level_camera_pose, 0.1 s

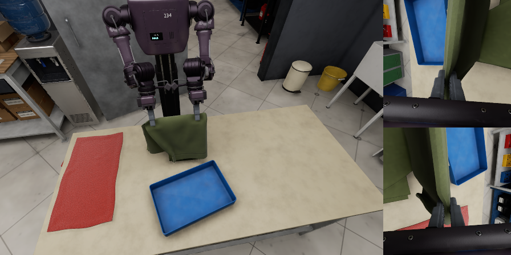R -167 575 508, 8 88 -46, 14 -47 -87, 10. L 22 574 540, 8 88 -46, -14 47 87, 8. Base. Camera 867, 0 77 64, 100 0 0
R458644377508588454514453413010 L506644385508588454486547587008 B500500500

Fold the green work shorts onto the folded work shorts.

R458644377508588454514453413005 L505643385508588453486547587005
